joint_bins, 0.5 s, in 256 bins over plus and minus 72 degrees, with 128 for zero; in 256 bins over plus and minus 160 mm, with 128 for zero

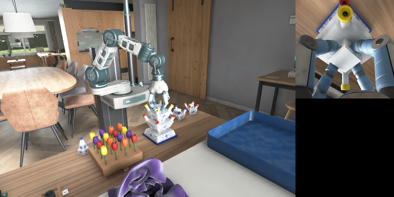R joints 84 -111 30 92 -2 58 -61, 452 33 926, -1 1 -100, 1 100 1, 38, tips 0 -28 157, 30 0 157, 0 29 157, -27 0 157. Torso joints 588. Base. Camera 1204 -551 1306, -78 53 -32, 57 82 -5

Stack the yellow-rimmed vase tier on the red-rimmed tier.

128 128 128 128 128 127 128 73 128 111 134 150 127 136 130 152 138 108 127 135 128 128 128 128
